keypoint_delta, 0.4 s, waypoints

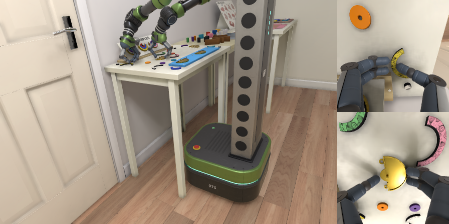R -68 281 1332, 1 100 0, 94 -1 -34, 51, tips 0 -35 132, 12 33 133, -12 34 133. L -237 280 1257, 1 100 0, -68 0 -74, 13, tips 0 15 129, 12 -15 131, -12 -15 131. Base. Camera 1087, -4 44 90, 100 9 0

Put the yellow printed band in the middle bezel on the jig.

R501506500494499502502501498t500500500i500500500m500500500 L500504500497500497503500503t500500500i500500500m500500500 B500500500
